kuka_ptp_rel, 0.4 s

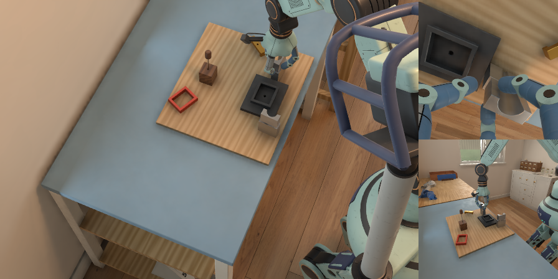R joints 9 35 102 5 37 59, 478 -75 874, -2 4 -100, 29 -96 -4, 28, tips 0 -22 146, 19 11 146, -19 11 146. Torso joints 286. Base. Camera -162 729 2392, 35 -30 -89, -68 -74 -2

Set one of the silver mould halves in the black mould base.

PTP_REL {A1 -0.07, A2 -1.32, A3 0.26, A4 -0.17, A5 1.03, A6 -0.22}
GRIP(31.7)
SET_thumb({thumb_x 0.0, thumb_y 1.3, thumb_z 0.0})
SET_index({index_x -1.7, index_y -0.1, index_z 0.1})
SET_middle({middle_x 1.0, middle_y -0.6, middle_z 0.1})
